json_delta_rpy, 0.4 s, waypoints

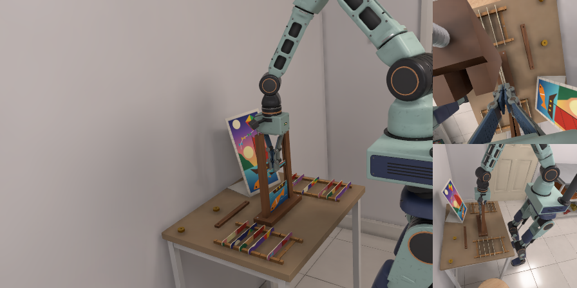R 458 13 174, 3 0 -100, 100 1 3, 1. Base. Camera -227 1105 703, 61 -72 -32, -78 -61 -12

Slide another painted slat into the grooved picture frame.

{"arm": {"position": {"x": 0.5, "y": 0.5, "z": -58.7}, "rotation": {"roll": 0.0, "pitch": -0.4, "yaw": -0.1}, "grip": 0.08}}
